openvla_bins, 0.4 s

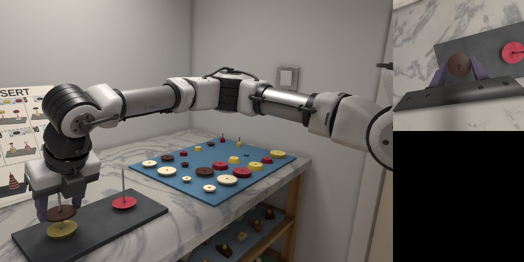R -262 147 535, -33 79 51, 68 -17 71, 54. Base. Camera 352, 2 -97 -25

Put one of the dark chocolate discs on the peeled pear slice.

128 146 133 128 128 128 121 128 128 128
